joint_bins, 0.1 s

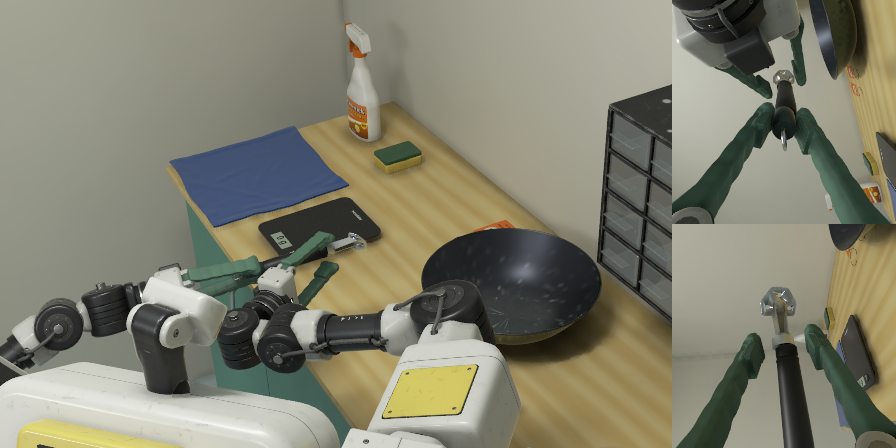R joints 122 0 -108 95 9 -107 5, 724 25 214, 98 -21 1, -1 -7 -100, 45. L joints 64 48 -32 116 -20 1 -57, 659 135 206, 58 -81 6, 43 25 -87, 21. Torso joints 372. Camera -717 -575 1310, 77 31 -55, 33 -94 -7

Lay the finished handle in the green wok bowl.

127 123 129 126 127 125 127 92 128 128 128 128 128 128 128 0 128
